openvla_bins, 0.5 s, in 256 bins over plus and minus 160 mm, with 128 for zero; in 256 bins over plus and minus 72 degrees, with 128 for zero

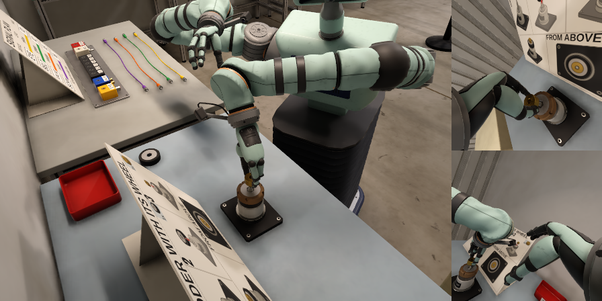R -32 -183 727, 17 98 -6, -50 3 -87, 81, tips 13 -10 103, 18 89 104, 3 90 105. L 52 57 688, 6 76 65, -39 -58 71, 13, tips 12 -21 104, 12 -56 105, 6 -37 53. Base. Camera 619, -6 -75 -65

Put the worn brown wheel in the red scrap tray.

130 153 178 164 174 118 255 128 128 128 128 128 128 128 128 128 128 128 128 128 128 128 0 128 128 128 128 128 128 128 128 128 128 128 128
